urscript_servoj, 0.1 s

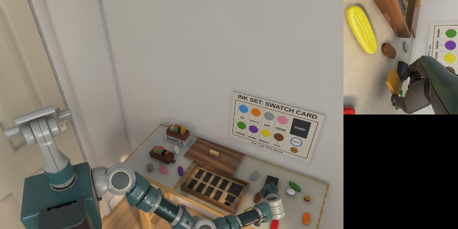R joints -39 38 81 52 96 -53 -128, 35 -824 37, 9 -71 -70, 99 13 0, 15, tips 15 25 124, 15 66 125, 7 44 66, -10 41 59, -22 41 54. Torso joints 712. Base. Camera -611 -182 1177, 76 -21 -61, -31 -95 -6
servoj([-0.6858, 0.6577, 1.4054, 0.9086, 1.6688, -0.9285, -2.2348])
rq_move(216)
set_thumb([0.015, 0.025, 0.124])
set_index([0.015, 0.066, 0.125])
set_middle([0.007, 0.044, 0.066])
set_ring([-0.010, 0.041, 0.059])
set_little([-0.022, 0.041, 0.054])
set_torso([0.712])
set_base([0.000, 0.000, 0.0000])

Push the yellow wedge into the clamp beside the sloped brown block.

servoj([-0.7418, 0.5820, 1.3782, 1.1389, 1.5988, -0.8654, -2.0261])
rq_move(255)
set_thumb([0.016, 0.032, 0.123])
set_index([0.016, 0.059, 0.123])
set_ring([-0.011, 0.042, 0.058])
set_little([-0.021, 0.041, 0.053])
set_base([0.000, 0.000, -0.0002])
